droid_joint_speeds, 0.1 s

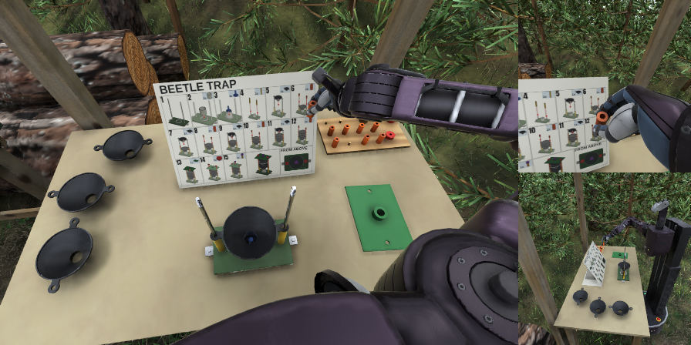R joints 80 86 -87 134 38 -67 120, 458 -298 262, 41 34 -84, 66 -75 1, 11, tips 13 26 104, 20 48 105, 6 50 105, -8 35 48, -18 35 43. Torso joints 666. Base. Camera 115 -29 634, 51 -20 -84, -37 -93 0

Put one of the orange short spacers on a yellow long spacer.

[0.27, 0.01, 0.32, 0.15, 1.10, 0.39, -1.35, 1.00, 0.000, 0.000, 0.000, 0.000, 0.000, 0.000, 0.000, 0.000, 0.000, 0.000, 0.000, 0.000, 0.000, 0.000, 0.000, 0.000, 0.000, 0.000, 0.00]
